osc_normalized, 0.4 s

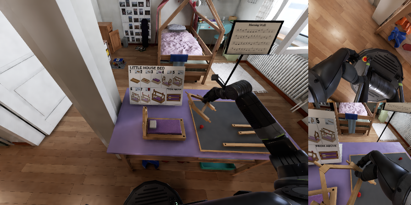R 511 -386 952, 18 40 -90, 79 -60 -10, 16, tips 16 35 125, 22 62 128, 4 70 125, -13 57 121, -28 72 109. L 68 258 510, -6 -76 -65, -42 -57 71, 60, tips 15 -9 124, 21 -84 126, 4 -84 125, -12 -85 122, -28 -87 109. Base. Head -8 46. Camera 73 -12 1437, 68 -10 -73, -14 -99 0

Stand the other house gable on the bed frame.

[-0.042, 0.182, -0.003, 0.362, -0.207, 0.181, 0.98, 0.000, 0.000, 0.000, 0.000, 0.000, 0.000, 0.000, 0.000, 0.000, 0.000, 0.000, 0.000, 0.000, 0.000, 0.000, 0.000, 0.000, 0.000, 0.000, 0.000, 0.000, -0.26, 0.000, 0.000, 0.000, 0.000, 0.000, 0.000, 0.000, 0.000, 0.000, 0.000, 0.000, 0.000, 0.000, 0.000, 0.000, 0.000, 0.000, 0.000, 0.000, 0.000]
